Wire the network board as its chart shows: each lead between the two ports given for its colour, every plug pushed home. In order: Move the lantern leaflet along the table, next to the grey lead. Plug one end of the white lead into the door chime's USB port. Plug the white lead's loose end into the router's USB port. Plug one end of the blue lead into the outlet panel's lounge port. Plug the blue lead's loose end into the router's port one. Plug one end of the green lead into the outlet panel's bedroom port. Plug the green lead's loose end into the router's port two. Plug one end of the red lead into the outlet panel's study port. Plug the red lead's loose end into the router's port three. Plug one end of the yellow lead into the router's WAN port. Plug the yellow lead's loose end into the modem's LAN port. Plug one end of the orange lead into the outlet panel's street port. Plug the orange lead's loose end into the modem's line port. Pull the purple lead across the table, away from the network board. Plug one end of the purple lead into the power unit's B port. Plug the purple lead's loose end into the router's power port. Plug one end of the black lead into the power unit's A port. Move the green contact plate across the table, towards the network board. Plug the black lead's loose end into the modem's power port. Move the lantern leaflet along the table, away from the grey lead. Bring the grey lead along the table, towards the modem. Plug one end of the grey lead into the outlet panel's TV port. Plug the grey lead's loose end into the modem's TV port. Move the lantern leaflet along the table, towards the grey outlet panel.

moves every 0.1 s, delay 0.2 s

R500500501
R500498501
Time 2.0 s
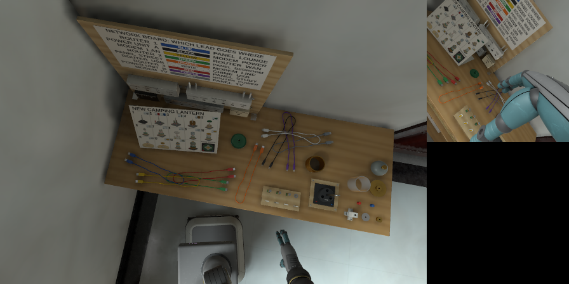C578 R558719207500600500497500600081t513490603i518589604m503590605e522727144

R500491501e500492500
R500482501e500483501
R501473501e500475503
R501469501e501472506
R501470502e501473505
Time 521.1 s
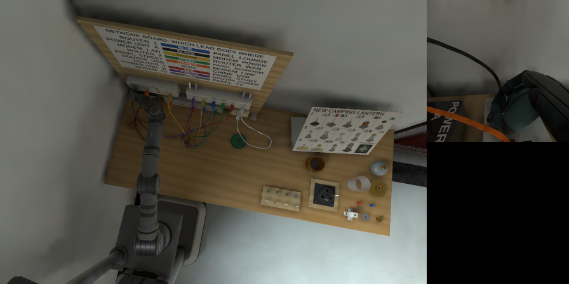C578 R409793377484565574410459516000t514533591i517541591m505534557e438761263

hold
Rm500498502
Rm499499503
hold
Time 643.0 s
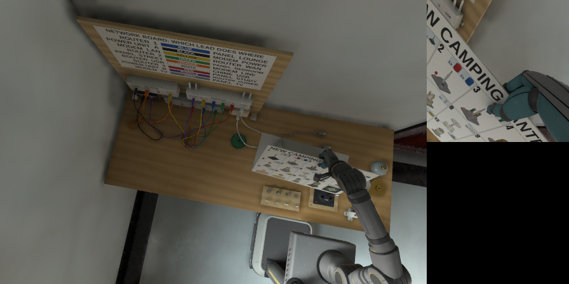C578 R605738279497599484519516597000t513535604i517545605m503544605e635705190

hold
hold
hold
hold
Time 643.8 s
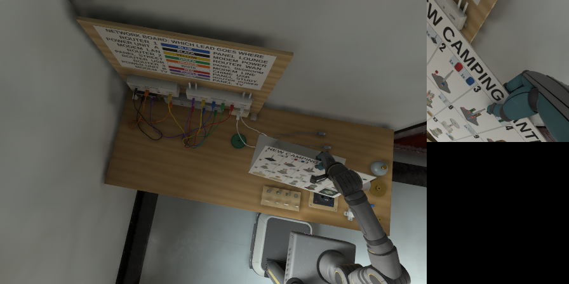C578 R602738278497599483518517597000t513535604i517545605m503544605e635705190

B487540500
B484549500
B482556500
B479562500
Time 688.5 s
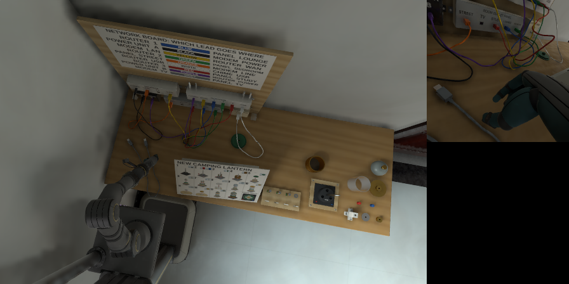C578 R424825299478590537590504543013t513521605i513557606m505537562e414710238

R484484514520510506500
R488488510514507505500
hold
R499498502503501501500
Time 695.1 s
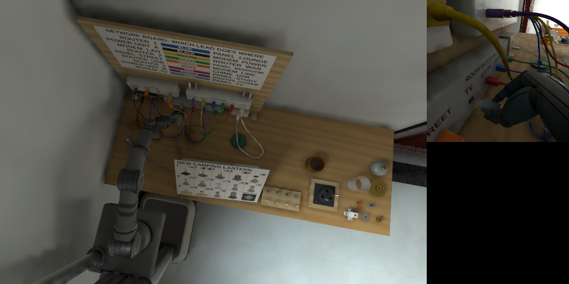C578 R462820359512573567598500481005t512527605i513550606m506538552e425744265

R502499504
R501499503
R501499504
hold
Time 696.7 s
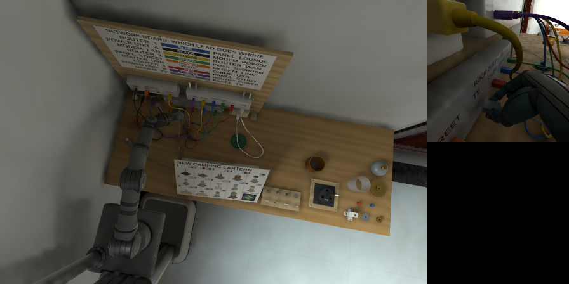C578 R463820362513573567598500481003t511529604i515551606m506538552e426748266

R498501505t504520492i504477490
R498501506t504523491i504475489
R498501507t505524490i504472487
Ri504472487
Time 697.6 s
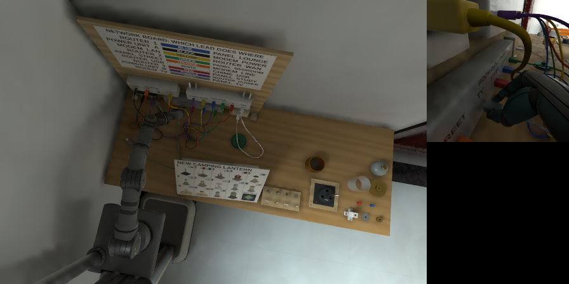C578 R462820363513573567598500481003t510529604i513551606m506538552e425750267

R499502494t502494500i498503498m500500507
R498503489t501493501i494505499
R498504484t500494500i497505499m500500505
R499502486i497504500m500499504
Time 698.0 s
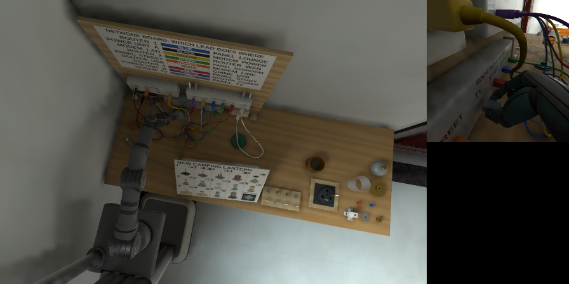C578 R463820362513573567598500481005t512527604i516552606m506537556e425748266

Rt500499500i499501500
Ri500499500
hold
hold
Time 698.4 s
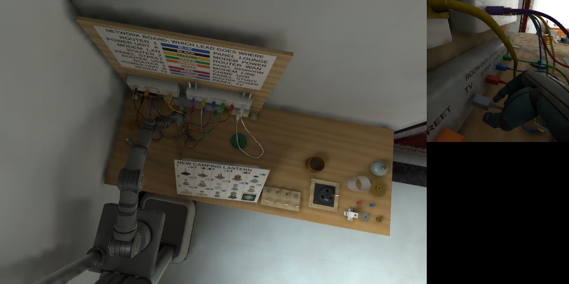C578 R462821358513573567598500481013t513522604i512558605m506536562e425745265

hold
Rt500503500i500498500
Rt500505500i500496500
Ri500496500
Rt500504500i500495500
Rt500504500i501495500
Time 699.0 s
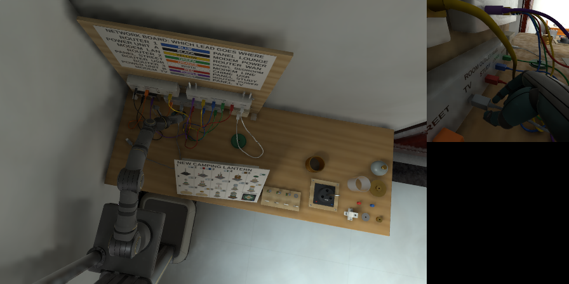C578 R462821358513573567598500481007t513525604i513554605m506536562e425745265

Rt500504500i501495500
Rt500504500i501495500
Rt500505500i500495500
Rt500505500i500494500
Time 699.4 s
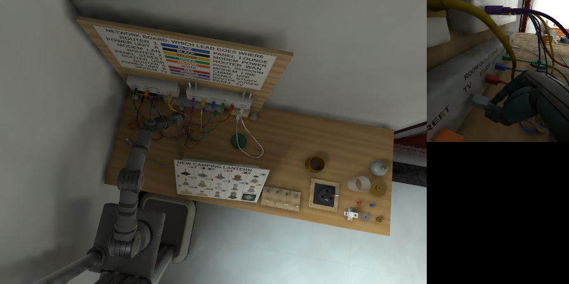C578 R462821358513573567598500481001t513529605i514549606m506536562e425745265

Ri500496500
Rt501508497i502491497m500500499
Rt502516494i503483493m500500498
Rt502521492i504478491m500500497
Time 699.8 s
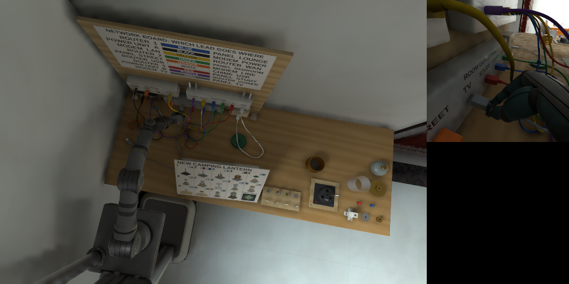C578 R462821358513573567598500481000t512532605i513547606m506536562e425744265

R500500501m500500497
Rm500500497
Rm500500497
R500500502t503521492
R499500503m500500497
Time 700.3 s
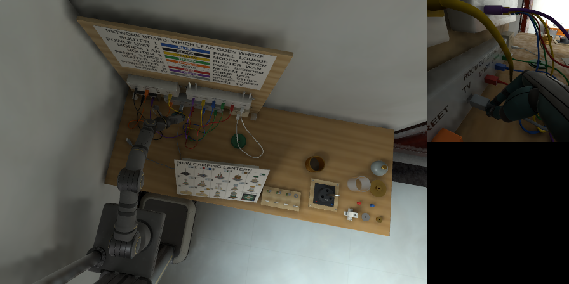C578 R462821358513573567598500481000t512532605i514542605m506536558e425745265

R499500506
R498500508
R498501509m500501498
R498501511
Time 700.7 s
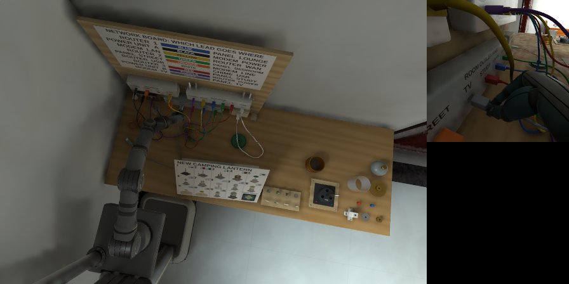C578 R462821358513573567598500481000t511533605i514543605m506536555e425745265

R498500512
R498500513
R498501513
R497500512
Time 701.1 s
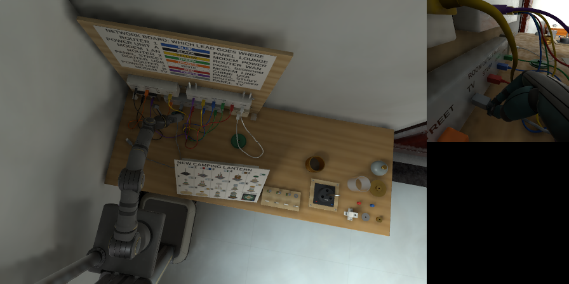C578 R462821360514573566598500480000t511534605i514543606m506537553e425747266

hold
hold
hold
R499501506500499500500
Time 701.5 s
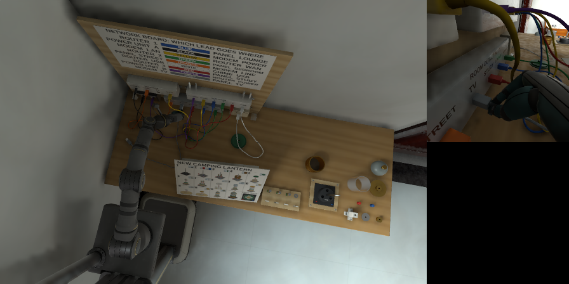C578 R462821360514574566598500479000t511535604i514544606m506537553e425749266

R501501502t503510496i502487495m500500501
R501501501500500500500t502496499i500502499m500500505
R500500500t502487500i499512499m500499507
R498497493t502486500i499514499m500499507
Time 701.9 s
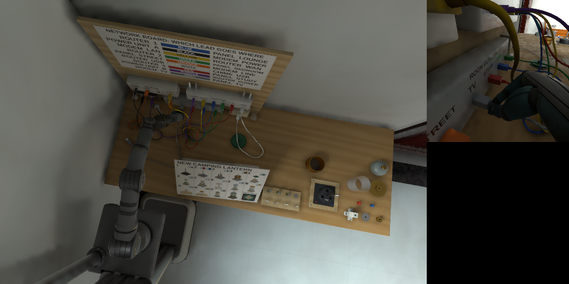C578 R462822360514574566598499480000t511535604i514545606m506537554e425748266

R497493484t502486500i499515499m500499503
R496489469t501494500m500500502
R494486458i500502500
R492486451t500501500i500498501
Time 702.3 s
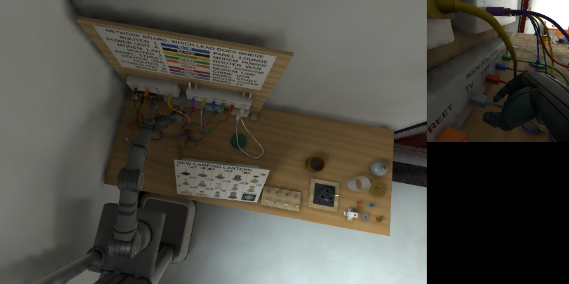C578 R461820357514574566598499480014t513521604i513559604m506536561e424745265

R492487452
R494492466
R497496482
R500499494
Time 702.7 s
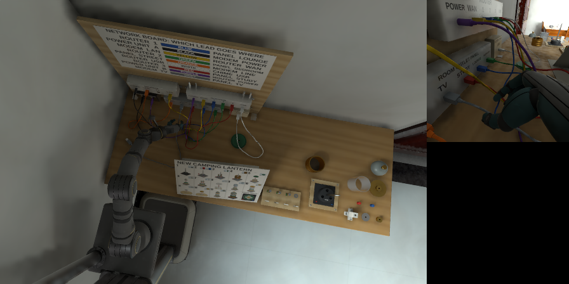C578 R458816342514573567598500480014t513521604i513559605m506536562e422731259

hold
hold
hold
hold
R487490486500497500500
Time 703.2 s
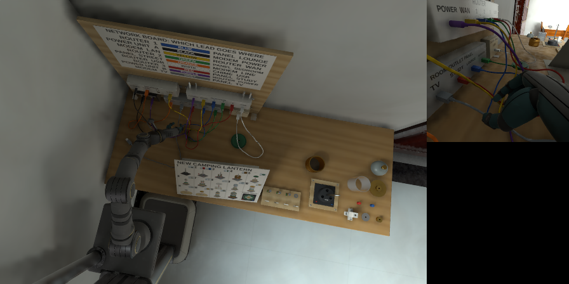C578 R458815339514574566598500480014t513521604i513558605m506536562e421727257

R472482473501493500500
R457477463502487500500
R451482462502483501500
R450489466502480501500
R449495470502478501500
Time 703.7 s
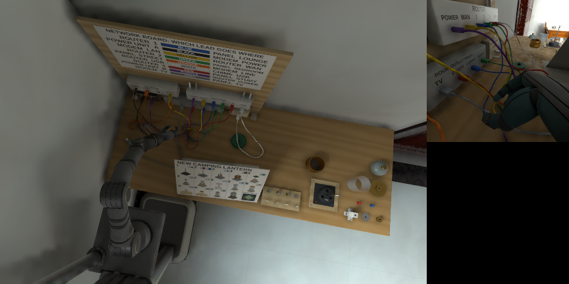C578 R451811333510573568599500486014t513521604i513558605m506536562e419720251

R450498473503477500500
R451500475503477501500
R454503477503477501500
R457505479503477501500
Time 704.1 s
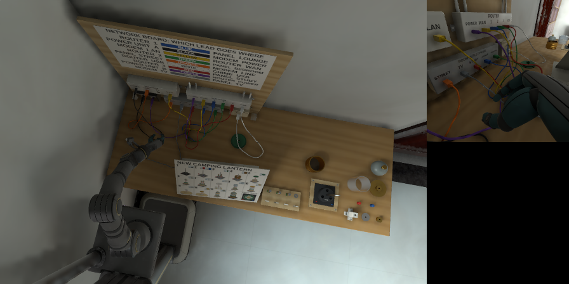C578 R433808322493571570600500510014t513521604i513558605m506536562e415712241

R461508482503476501500
R464511486503476502500
R467514489502476502500
R470517492502477502500
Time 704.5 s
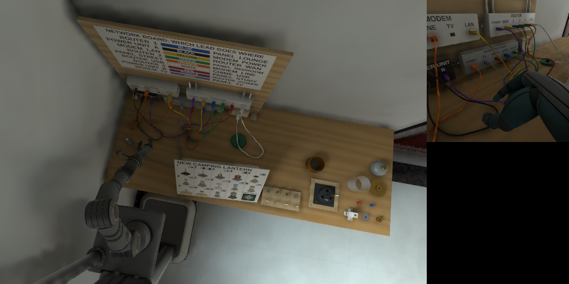C578 R418809315475568568594499535014t513521604i513558605m506536562e414710238

R472519493502477502500
R474518494502478502500
R481513495502484502500
hold
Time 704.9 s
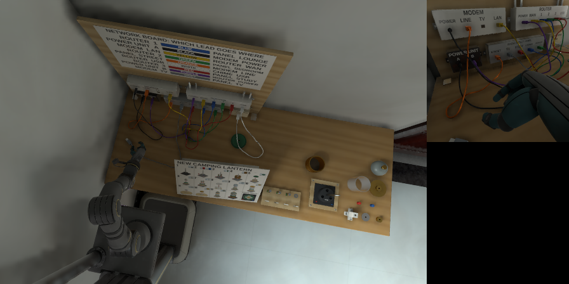C578 R406814312456566561581500559014t513521604i513558605m506536562e416712241

hold
hold
hold
hold
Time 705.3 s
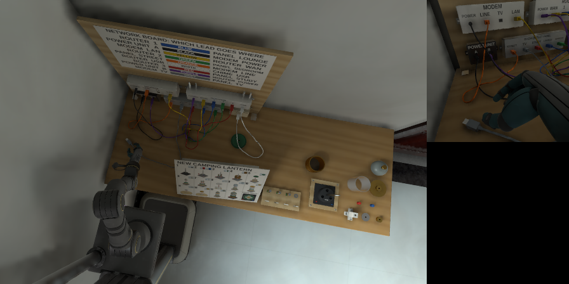C578 R401818310447564555572500570014t513521604i513558605m506536562e417715245

hold
R502500500
hold
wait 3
R494511507
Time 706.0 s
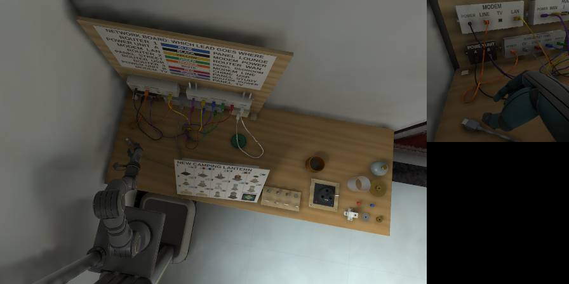C578 R401818310447564555572500569014t513521604i513558605m506536562e417715245

R487522513500501500500
R481532519500502500500
R480535520
R482534518500502500500
R485531514
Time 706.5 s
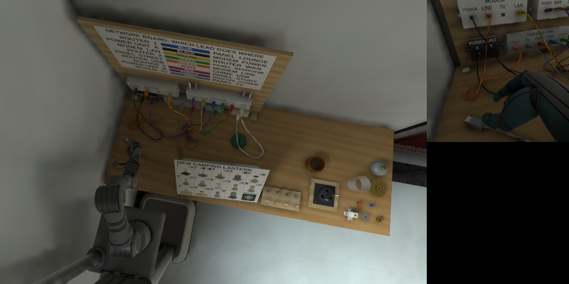C578 R398823314447564556572500569014t513521604i513558605m506536562e416720251

R490525509
R495519505500501500500
R499511502
R500505501
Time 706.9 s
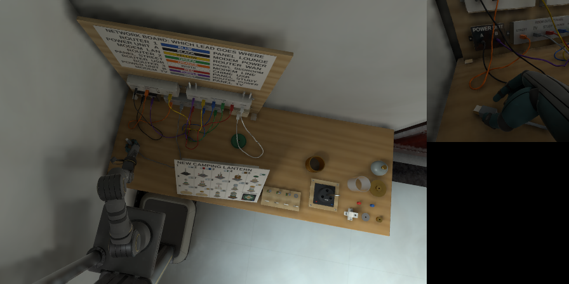C578 R393834319448564556574500568014t513521604i513558605m506536562e413731259

hold
hold
hold
Rt499503500i500496500
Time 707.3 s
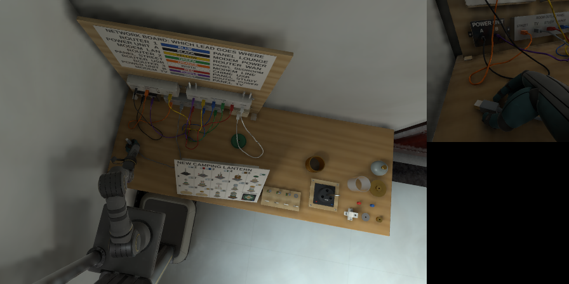C578 R392837320449564557574500567014t513521604i513558605m506536562e412733261

hold
Ri500495500
Rt500503500i500495500
R501500500t500503500i501495500
Rt500503500i501495500
Rt500499500i500499500
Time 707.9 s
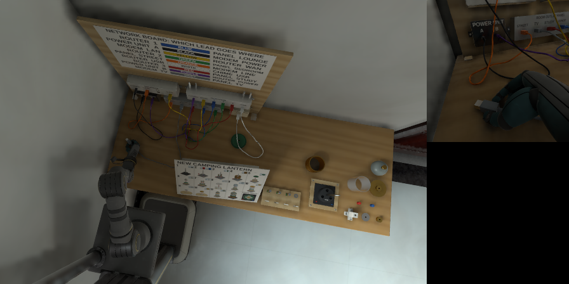C578 R392837320449564557574500567008t513524604i513553605m506536562e412733261

Rt500505499i501494498
Rt501512496i502488495m500500498
Rt501517494i503484493m500500497
Rt501514496i502488496
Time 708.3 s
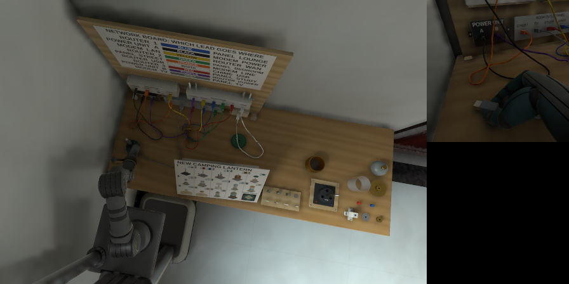C578 R392837320449564557574500567007t513524604i513550605m506536562e412733261

Rt500507498i500494498m500500497
Rm500500497
Ri500493497
R500493500m500500497
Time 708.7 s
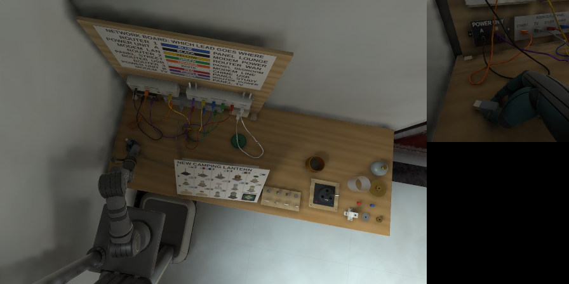C578 R392837320449564557574500567005t513526604i514550605m506536559e412733261

R500481500
R504464500500502500500
R510450501500506500500i501493498m500500498
R519443501500512500500
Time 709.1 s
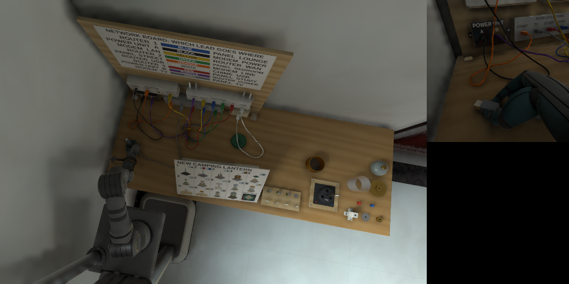C578 R392835320449564557574500567005t513526604i513550605m506537555e412732260

R526442502500518500500t501508498i501492498m500501498
R532444503500522500500t502510497i502490496
R534448506500524500500t502512496i502488495
R536453510500525500500t502514496i503486495
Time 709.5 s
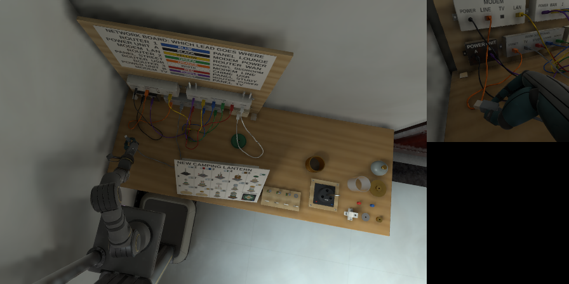C578 R397818320455564562581500559005t513526604i513550605m506537553e413718248

R537459515500525500500t501516494i502485494
R538465520500525500500t502518494i503483493
R538469525500525500500
R539473528500525500500
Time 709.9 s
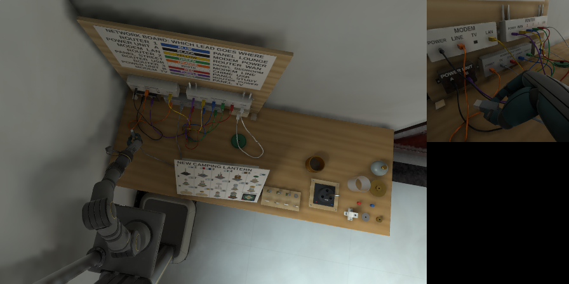C578 R409802323474564572594500535005t514526604i514549605m506538553e412709237

R539475532500525500500t502511496i498488495
R538480539500524500500t503506498i495493497
R534486548500521500500
R529493556500517500500t503508498
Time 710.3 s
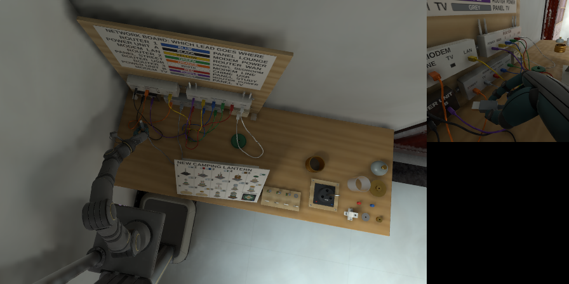C578 R422792332495564577600500507004t512527604i518549605m506537553e412710238

R524498561500513500500t502511497i501491497
R518501557500508500500t502513496i502489496
R513501548t501515495i502487495
R508501533t501516495i503484494
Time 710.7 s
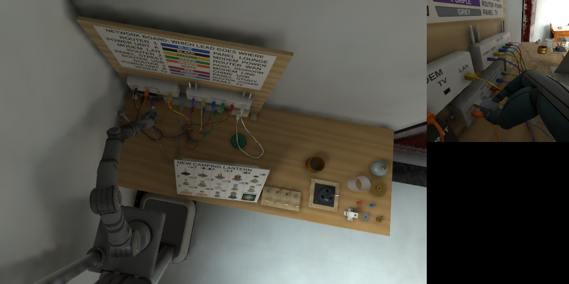C578 R433789349511565575599500485005t515526604i513550605m506537553e413720250

R505500518501500500500t501518494i503483493
hold
R501499501t501514495i503485494
Rt500508498i501491497
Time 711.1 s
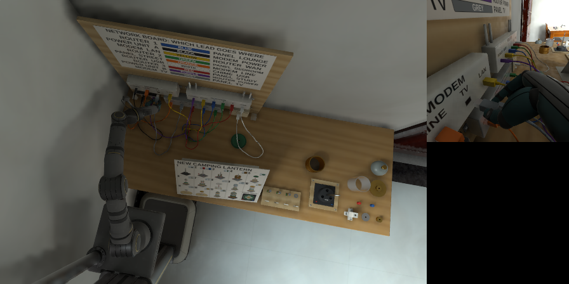C578 R437789362514565575598500481004t515527604i513550605m506537553e414730259

Rt500506498i501493498
hold
hold
hold
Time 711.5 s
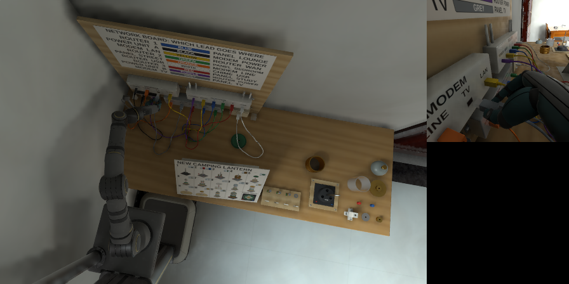C578 R437789362514565575598500481005t515526604i513550605m506537553e414730259

hold
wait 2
R501500503500497500500
R502500505500494500500
R502500506500494500500
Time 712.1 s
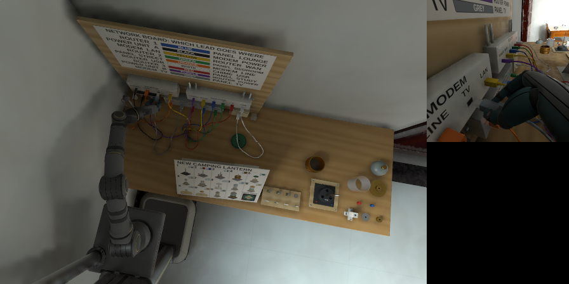C578 R437789362514565575598500481005t515526604i513550605m506537553e414730259

R502500504
R502499503
R502499503
R502499503
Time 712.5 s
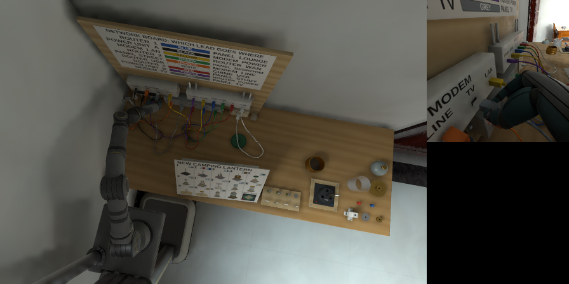C578 R437789364510565576599500487005t515526604i513550605m506537553e415730259

R501499503
R501499503t499507498
R501498503
hold
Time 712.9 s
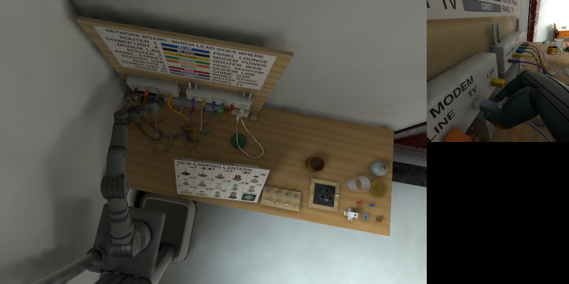C578 R437789365510565576599500487005t514526604i513550605m506537553e415731259

hold
Rt501509498i502490497
Rt501511497i502488496
Rt501513496i502486494
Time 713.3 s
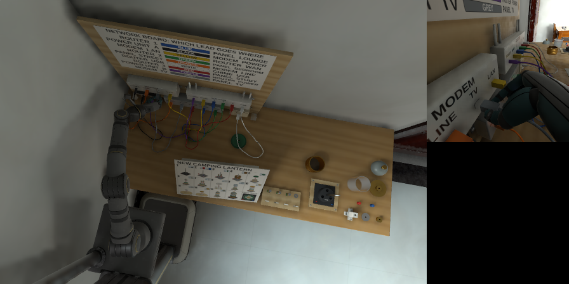C578 R438789366510565576599500487005t513526604i513550605m506537553e415732260

Rt501514495i502484493
R500500501t502520492i504479490
R499500501t502521492
R498500502i504478490
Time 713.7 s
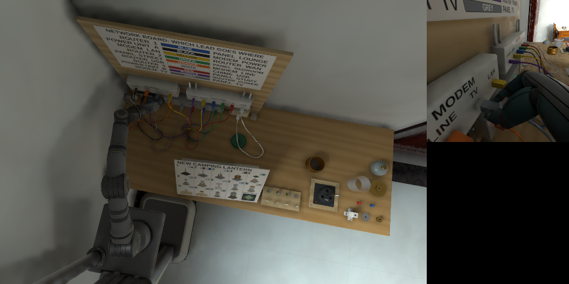C578 R438789366510565576599500487004t513527604i513550605m506537553e415732260

R498500504
R498501506
R498501507
R498501507
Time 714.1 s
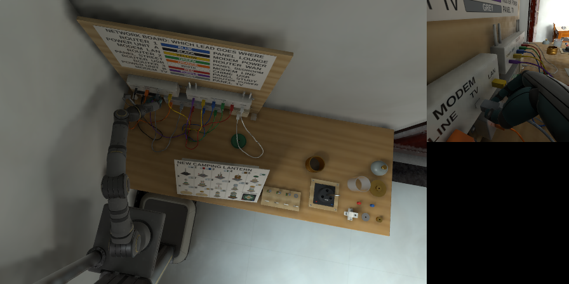C578 R437789366510565576599500487004t513527604i514550605m506537553e415732260

hold
hold
hold
hold
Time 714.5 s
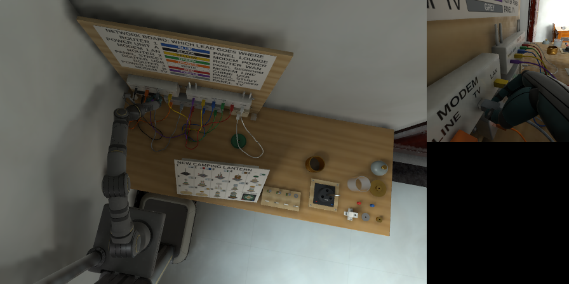C578 R437789367510565576599500486004t513527604i514550605m506537553e415733261

R500501502t502516494i502483493
R501501500500500500500t501505498i501494498
R501501497t500499500i501500500
R501502494t500499500i501501500
R499503490t499499500i500502500
R499503487t500498500i500502500
